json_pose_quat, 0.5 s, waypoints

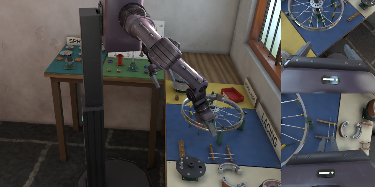R 394 -443 118, 40 -30 -87, -7 -95 29, 15. L 283 -49 176, 34 -56 -76, -86 -52 0, 110. Base. Camera -196 -1453 952, 21 84 -50, 98 -22 4
{"right": {"position": [0.394, -0.443, 0.118], "rotation": [0.153, 0.967, -0.004, 0.205], "gripper": 0.015}, "left": {"position": [0.283, -0.049, 0.176], "rotation": [0.169, 0.816, -0.461, 0.305], "gripper": 0.110}, "base": [0.000, 0.000, 0.000]}

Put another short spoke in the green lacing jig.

{"right": {"position": [0.404, -0.466, 0.044], "rotation": [0.135, 0.955, -0.109, 0.241]}, "left": {"rotation": [0.170, 0.816, -0.461, 0.305]}}
